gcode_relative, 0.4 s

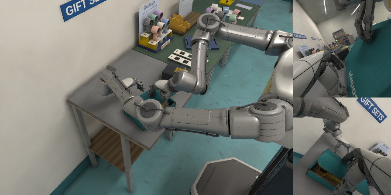R 537 148 154, 5 -1 -100, 96 -27 5, 88, tips 11 4 136, 25 109 136, 6 109 135, -11 109 131. L 700 104 68, -25 -32 -91, 9 93 -35, 59, tips 12 -13 134, 25 -88 135, 7 -89 135, -12 -89 131. Base. Camera 151 820 963, 39 -58 -71, -83 -56 0

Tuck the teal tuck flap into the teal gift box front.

T1 G91 G1 X-0.5 Y0.4 Z0.8 A0.3 B0.1 C0.0 S98.4
T1 M100 (thumb) -1.0 -7.9 -2.0
T2 G91 G1 X0.0 Y0.0 Z0.0 A0.0 B0.0 C0.0 S57.7
